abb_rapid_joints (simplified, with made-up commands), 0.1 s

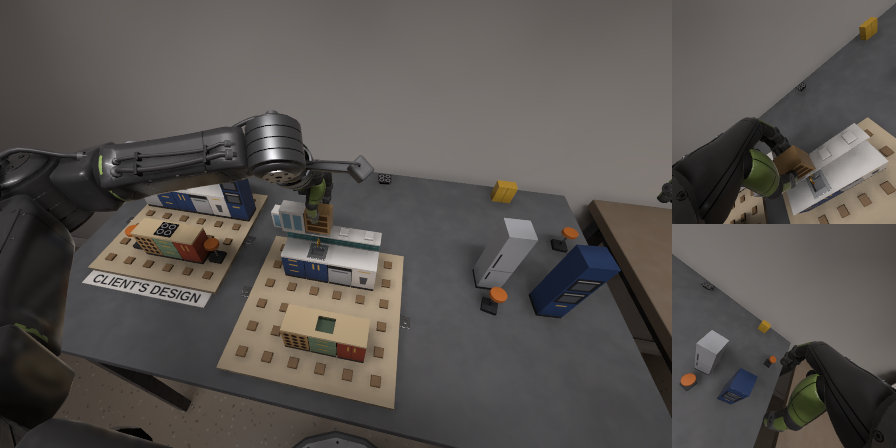R joints 111 81 -89 109 -97 77 -150, 462 -390 298, 1 1 -100, 100 0 1, 74, tips 15 2 124, 24 91 126, 7 91 125, -10 40 66, -21 39 59. L joints 83 44 -78 119 54 -87 72, 483 132 188, 0 0 -100, -100 2 0, 25, tips 15 -25 124, 24 -65 125, 6 -64 125, -10 -43 56, -22 -41 51. Torso joints 457. Base. Head 12 47. Camera 101 15 576, 66 14 -73, 21 -98 0
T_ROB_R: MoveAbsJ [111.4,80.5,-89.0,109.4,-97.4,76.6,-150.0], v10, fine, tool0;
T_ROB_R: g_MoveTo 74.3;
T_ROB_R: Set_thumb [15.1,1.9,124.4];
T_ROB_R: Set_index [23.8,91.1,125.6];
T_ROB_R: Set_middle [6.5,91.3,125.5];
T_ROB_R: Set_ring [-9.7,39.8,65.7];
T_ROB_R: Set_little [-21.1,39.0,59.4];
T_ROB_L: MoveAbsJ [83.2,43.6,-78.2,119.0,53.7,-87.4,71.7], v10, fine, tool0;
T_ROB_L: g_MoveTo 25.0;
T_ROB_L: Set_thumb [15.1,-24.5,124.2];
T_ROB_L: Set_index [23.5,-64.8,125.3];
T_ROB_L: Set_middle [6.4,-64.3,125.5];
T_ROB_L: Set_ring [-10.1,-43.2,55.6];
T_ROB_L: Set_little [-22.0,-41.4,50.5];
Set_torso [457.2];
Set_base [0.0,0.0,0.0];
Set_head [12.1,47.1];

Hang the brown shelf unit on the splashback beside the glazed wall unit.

T_ROB_R: g_MoveTo 74.4;
T_ROB_R: Set_thumb [15.2,2.4,124.3];
T_ROB_R: Set_index [23.8,91.2,125.6];
T_ROB_R: Set_middle [6.5,91.5,125.5];
T_ROB_R: Set_ring [-9.8,39.9,65.9];
T_ROB_R: Set_little [-20.9,39.1,59.0];
T_ROB_L: MoveAbsJ [82.6,43.6,-78.5,119.1,53.0,-87.1,71.9], v40, fine, tool0;
T_ROB_L: g_MoveTo 10.5;
T_ROB_L: Set_thumb [16.6,-40.4,120.2];
T_ROB_L: Set_index [22.7,-58.2,123.6];
T_ROB_L: Set_middle [6.0,-55.8,122.4];
T_ROB_L: Set_ring [-10.3,-43.5,55.5];
T_ROB_L: Set_little [-21.7,-41.4,50.5];
Set_base [0.0,-0.1,0.0];
